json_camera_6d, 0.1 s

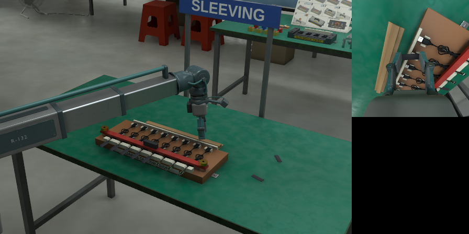R 101 58 1707, 11 89 44, -14 45 -88, 44. Base. Camera 903, 1 -89 -45
{"arm": {"position": [0.101, 0.058, 1.707], "rotation": [0.985, -0.039, -0.170, -0.136, 0.447, -0.884], "gripper": 0.044}, "base": [0.000, 0.000, 0.000]}

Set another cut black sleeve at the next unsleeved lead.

{"arm": {"position": [0.035, 0.080, 1.660], "rotation": [0.932, 0.054, -0.358, -0.346, 0.422, -0.838], "gripper": 0.040}, "base": [0.000, 0.000, 0.000]}
